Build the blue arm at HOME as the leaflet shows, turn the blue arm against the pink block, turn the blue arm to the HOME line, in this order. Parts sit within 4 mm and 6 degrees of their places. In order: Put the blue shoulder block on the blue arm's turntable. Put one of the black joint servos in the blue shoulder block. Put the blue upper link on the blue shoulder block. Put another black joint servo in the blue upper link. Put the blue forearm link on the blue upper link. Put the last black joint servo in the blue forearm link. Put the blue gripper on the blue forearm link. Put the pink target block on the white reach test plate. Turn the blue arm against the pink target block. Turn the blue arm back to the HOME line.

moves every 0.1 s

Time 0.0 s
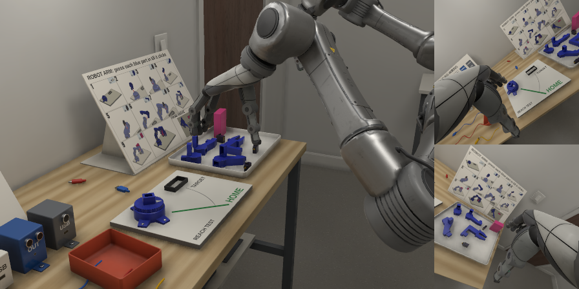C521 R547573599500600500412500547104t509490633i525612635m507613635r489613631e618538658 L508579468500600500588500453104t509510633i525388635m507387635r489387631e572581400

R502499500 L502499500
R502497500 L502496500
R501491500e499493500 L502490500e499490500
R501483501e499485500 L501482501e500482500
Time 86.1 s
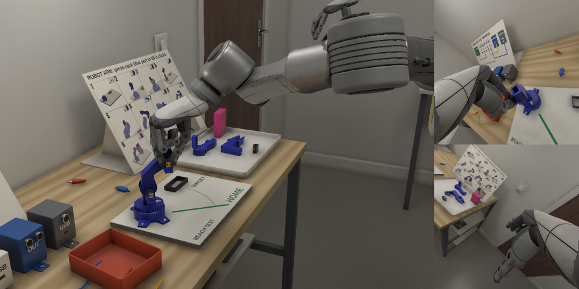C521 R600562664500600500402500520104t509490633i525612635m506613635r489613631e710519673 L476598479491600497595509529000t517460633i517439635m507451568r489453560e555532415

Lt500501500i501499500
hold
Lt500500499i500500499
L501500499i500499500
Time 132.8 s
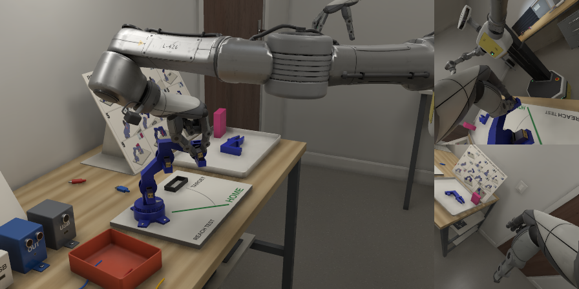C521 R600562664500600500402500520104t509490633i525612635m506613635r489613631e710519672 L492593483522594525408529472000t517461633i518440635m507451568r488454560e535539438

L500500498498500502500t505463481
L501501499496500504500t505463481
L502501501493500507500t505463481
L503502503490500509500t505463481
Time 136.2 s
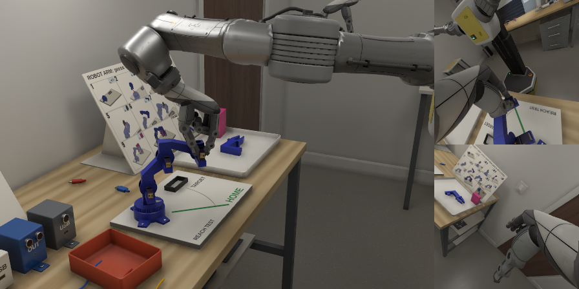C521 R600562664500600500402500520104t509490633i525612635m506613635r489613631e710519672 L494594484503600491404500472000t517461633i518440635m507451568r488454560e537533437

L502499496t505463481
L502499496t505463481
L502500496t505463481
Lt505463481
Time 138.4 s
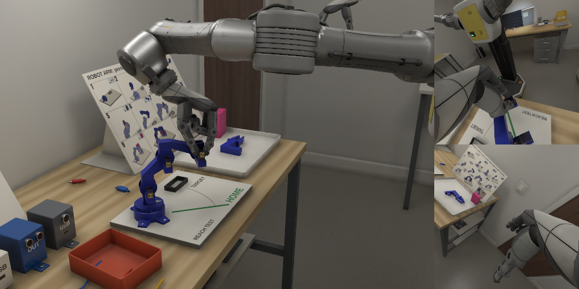C521 R600562664500600500402500520104t509490633i525612635m506613635r489613631e710519672 L494594485509595469403501474000t517461633i517440635m507451568r488454560e532532448

L501503499t505464481
L501504499501501500500t505464481
L501503499501501500500t505464481
L501501500501500500500t505464481
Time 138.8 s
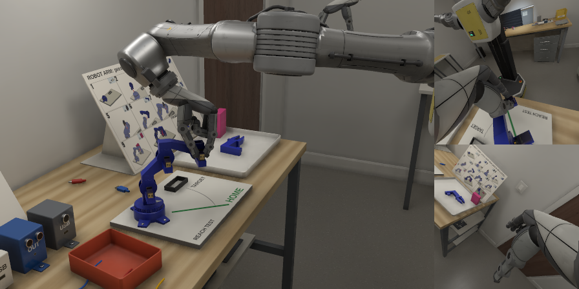C521 R600562664500600500402500520104t509490633i525612635m506613635r489613631e710519672 L494596485508595471403500474000t517461633i517440635m507451568r488454560e532533447

Lt505464481
Lt505464481
Lt505464481
Lt502480493i504521491
Lt500501500i500501500
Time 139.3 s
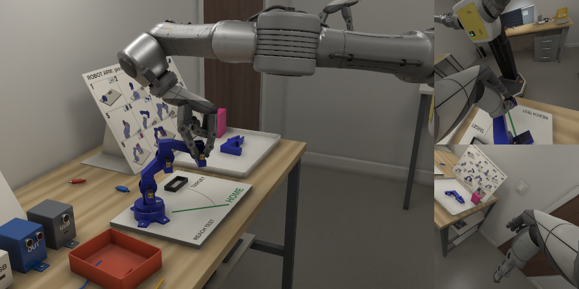C521 R600562664499600500402500520104t509490633i525612635m506613635r489613631e710519672 L494596485508595471403500474000t517461633i517440635m507451568r488454560e532533447

Li500499500
hold
Lt500500499i500500499
Li500499500
L501499499t499504500i499495500m500500501r500500501
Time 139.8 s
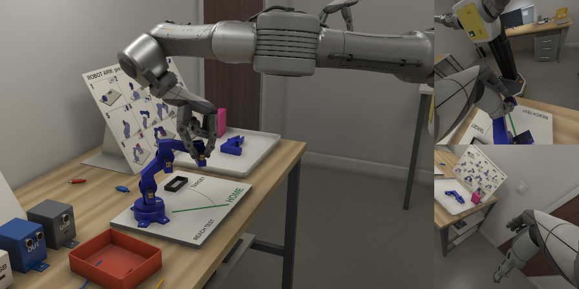C521 R600562664500600500402500520104t509490633i525612635m506613635r489613631e710519672 L494596485508595471403501474003t516464633i517437635m507451568r488454560e532533447

Lt499508501i499490500m500499504r500502505
Lm500500505r500501506
Lt499503501i499495500m500502508r501501506
Li500499500m500502506r501501506
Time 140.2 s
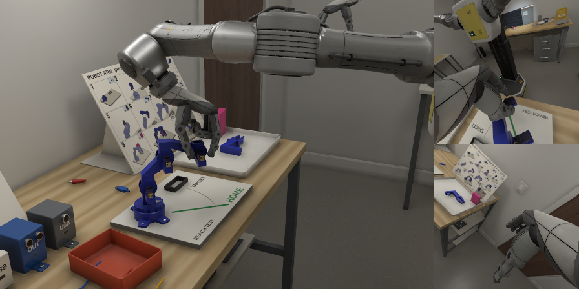C521 R600562664500600500402500520104t509490633i525612635m506613635r489613631e710519672 L494596485508595471403501474015t515471634i516429635m507451572r489455565e532533447

Lm500500504
Li500501500m500500502r500501503
Lm500500502r500500502
Lm500500502
Lm500500502
L501495501
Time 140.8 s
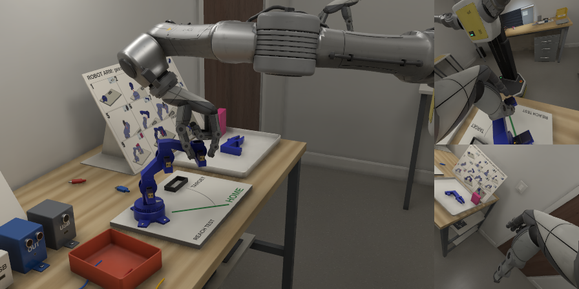C521 R600562664500600500402500520104t509490633i525612635m506613635r489613631e710519672 L494596485508595471403501474013t515470634i516428636m507453579r489456571e532533447

L500488503
L499476506e499488509
L499465508e500474514
L500459511501497501500t500503500i500497500e501470514
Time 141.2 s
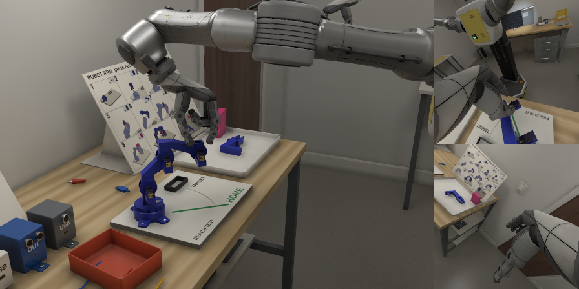C521 R600562664500600500402500520104t509490633i525612635m506613635r489613631e710519672 L493587487508595471403501474013t515470634i516429636m507453580r489456571e532527450

L502461515503493502500t499506500i500494500e502476509
L503473518505488503500t499509500i500490500e504486501
L504491520507485504500t498511500i500489500e504494495
L505503521508483505500t498511500i500489500
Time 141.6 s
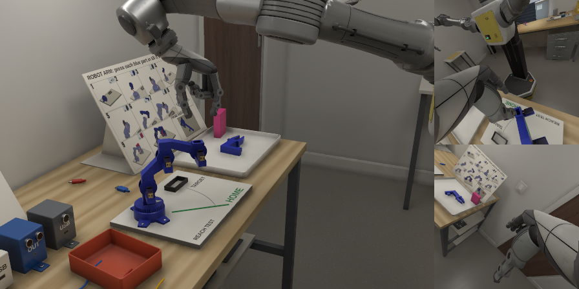C521 R600562664499600500402500520104t509490633i525612635m506613635r489613631e710519672 L494576496508597478408498460026t514479634i516419636m507453580r489456571e534520450

L506508521509482505500t498512500i500489500
L507508521509481505500t498511499i500489500
L507508521509481505500t499510499i500490500
L507508521509482505500
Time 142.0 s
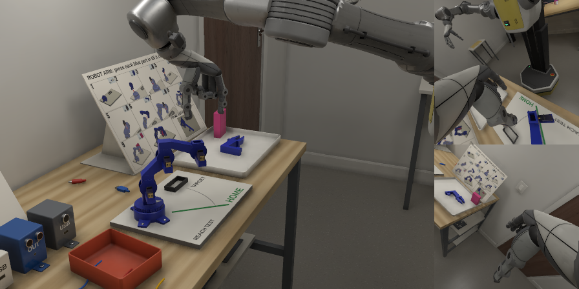C521 R600562664500600500402500520104t509490633i525612635m506613635r489613631e710519672 L495579504505599489420498440044t512491634i516407636m507453580r489456571e537520443

L507509522508481505500
L507509524506480504500
L507509526504480502500e505498493
L507509526503480501500e503496497
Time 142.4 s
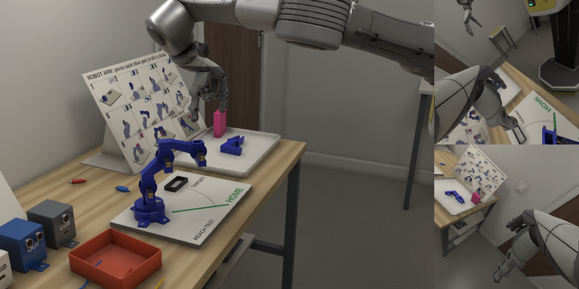C521 R600562664500600500402500520104t509490633i525612635m506613635r489613631e710519672 L498583516501600499442499418051t511495634i516403636m507453580r489456571e540519437

L507509526502480501500
L507509526501479501500
L507510526501479501500
L507509526501480501500
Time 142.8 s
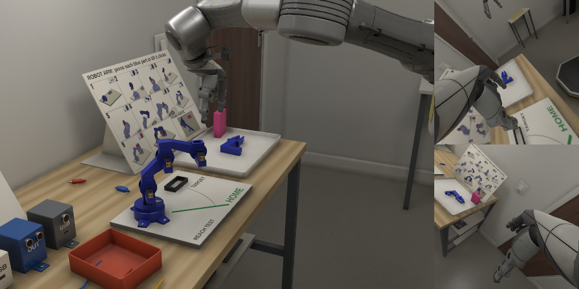C521 R600562664500600500402500520104t509490633i525612635m506613635r489613631e710519672 L500587526500600499465499406051t511495634i516403636m507453580r489456571e541518437

L507510526501480501500
L507510527501479501500e498492509
L507510527501479501500e497490513
L507509526501480501500e496489515
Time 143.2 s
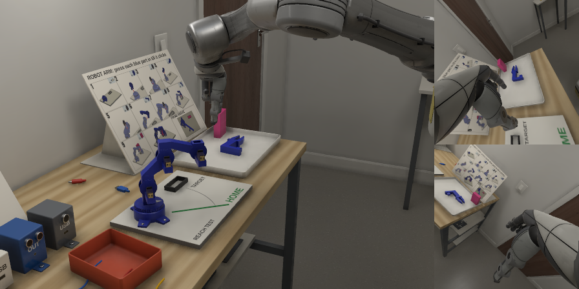C521 R600562664500600500402500520104t509490633i525612635m506613635r489613631e710519672 L502591538500600499498499400051t511495634i516403636m507453580r489456571e540515441

L508509526501480501500
L508509526501480501500
L508509527501480501500
L508509527501480500500
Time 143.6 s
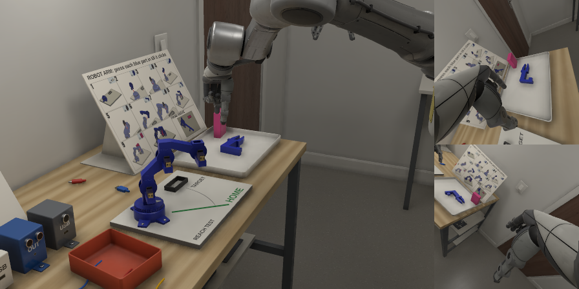C521 R600562664500600500402500520104t509490633i525612635m506613635r489613631e710519672 L504595549500600499527499404051t511495634i516403636m507453580r489456571e538511448

L508510526502480499500
L507510526503480499500
L507510525504480498500
L507510524504480497500
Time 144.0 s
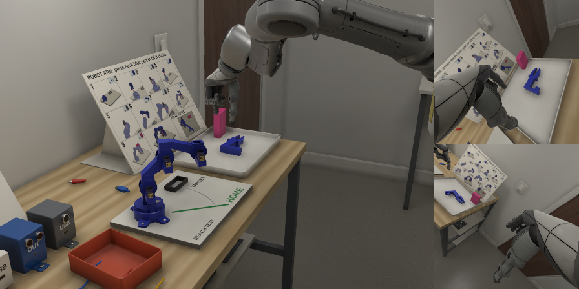C521 R600562664500600500402500520104t509490633i525612635m506613635r489613631e710519672 L507599561503600502554500416051t511495634i516403636m507453580r489456571e532517455

L506509524505481497500
L506509525505481497500
L506509524505481496500
L506513523504481496500e490518528
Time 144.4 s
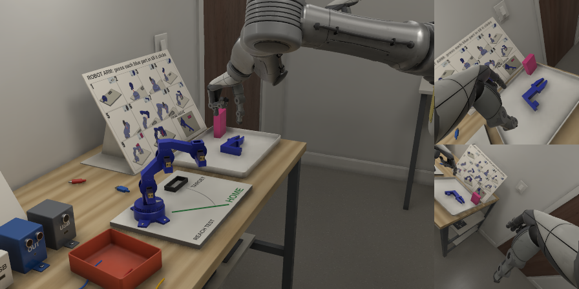C521 R600562664499600500402500520104t509490633i525612635m506613635r489613631e710519672 L509603572507599509575501434051t511495634i516403636m507453580r489456571e527526464

L506520522504481496500e491520531
L505526517503486497500
L503531508502493499500
L501525501
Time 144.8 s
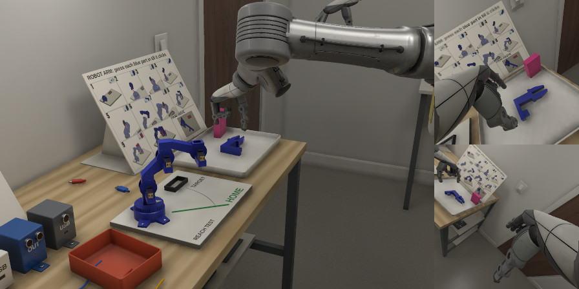C521 R600562664499600500402500520104t509490633i525612635m506613635r489613631e710519672 L511612579509599514587499450051t511495634i516403636m507453580r489456571e524535473

L501514498
hold
hold
hold
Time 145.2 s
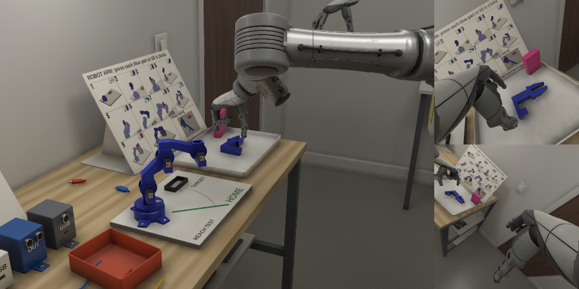C521 R600562664499600500402499520104t509490633i525612635m506613635r489613631e710519672 L511617579508598515587500451051t511495634i516403636m507453580r489456571e524538474

hold
hold
L499500497
hold
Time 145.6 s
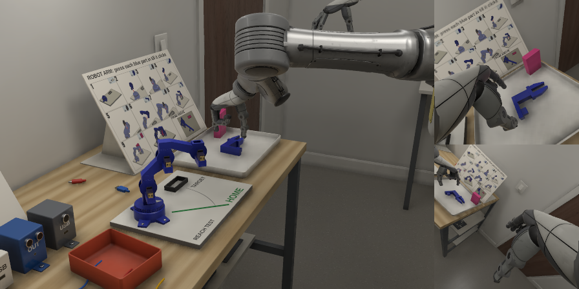C521 R600562664499600500402500520104t509490633i525612635m506613635r489613631e710519672 L510617579508598515587500451051t511495634i516403636m507453580r489456571e524538474

hold
hold
L500510499
L501521500
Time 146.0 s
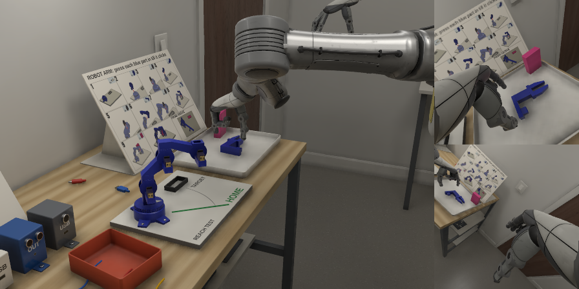C521 R600562664499600500402499520104t509490633i525612635m506613635r489613631e710519672 L510618579508599515587500450051t511495634i516403636m507453580r489456571e524539474

L501530501e498521508
L502530502
L502523501
L502514500
